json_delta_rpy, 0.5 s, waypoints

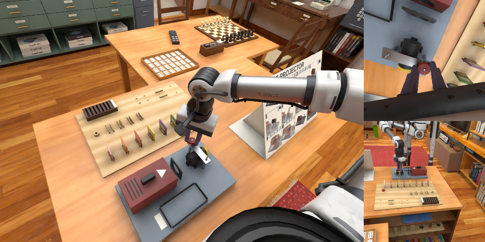R 596 -119 99, 1 0 -100, 64 76 1, 24. Base. Camera 289 62 578, 61 -27 -75, -31 -95 9

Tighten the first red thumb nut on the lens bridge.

{"arm": {"position": {"x": -1.1, "y": 0.1, "z": -0.1}, "rotation": {"roll": -0.1, "pitch": 0.8, "yaw": -63.4}, "grip": 0.11}}
